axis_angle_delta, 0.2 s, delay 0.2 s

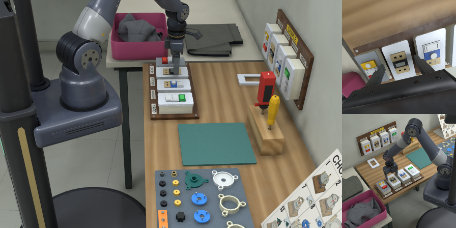R 469 119 87, -1 0 -100, -41 -91 0, 83. Base. Camera -271 -1237 943, 38 72 -58, 89 -46 2

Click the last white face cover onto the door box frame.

position: 10.1 -3.9 0.3; rotation: -0.07 0.21 -0.98 0.8; gripper: 8.7
base: 0.0 0.0 0.0
